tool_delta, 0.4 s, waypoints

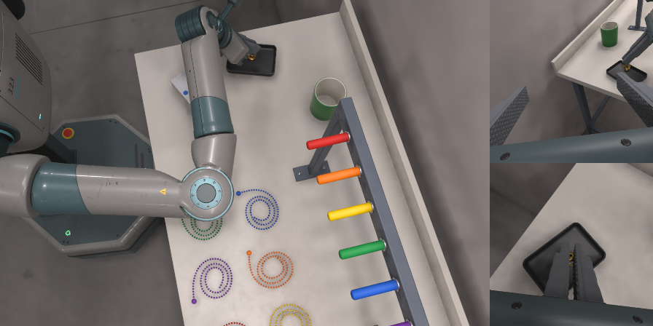R 21 973 612, 45 82 34, 61 0 -80, 6. L -88 767 911, 74 45 -50, -60 9 -79, 128. Camera 1051, 0 95 30, 100 0 0

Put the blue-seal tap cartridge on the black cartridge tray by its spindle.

R495500508500500500494 L500500500500500500500
